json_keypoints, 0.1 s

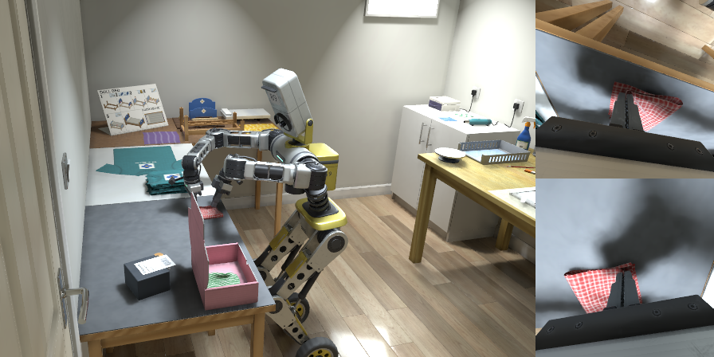R 457 -116 24, -8 0 -100, 11 -99 -1, 2. L 369 -122 24, 40 5 -91, -11 99 0, 2. Base. Camera 765 1812 955, -29 -88 -38, -95 30 4
{"right": {"points": [466.1, -115.9, 143.2, 455.9, -105.0, 23.6, 458.2, -126.9, 23.5]}, "left": {"points": [321.1, -128.5, 133.9, 368.2, -111.6, 24.4, 370.7, -133.3, 24.3]}, "base": [0.0, 0.0, 0.000]}

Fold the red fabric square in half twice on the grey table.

{"right": {"points": [465.9, -118.6, 141.2, 455.7, -108.3, 21.6, 458.0, -129.2, 21.5]}, "left": {"points": [321.1, -130.3, 132.8, 368.3, -114.2, 23.1, 370.7, -134.8, 23.1]}}
